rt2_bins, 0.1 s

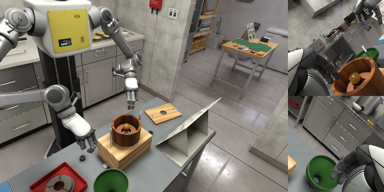R 619 -244 263, 0 0 -100, 98 18 0, 37, tips 14 24 134, 26 77 135, 7 78 135, -11 44 71. L 534 78 264, 32 -21 -92, -77 51 -38, 59, tips 12 -13 134, 26 -88 136, 7 -89 135, -11 -43 71. Base. Camera 1096 -489 865, -53 64 -56, 72 68 10

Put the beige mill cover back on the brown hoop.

0 128 128 128 128 128 128 162 128 128 128 128 128 128 128 128 128 128 128 128 125 148 121 130 132 132 90 128 128 128 128 128 128 128 128 128 128 128 128 128 128 128
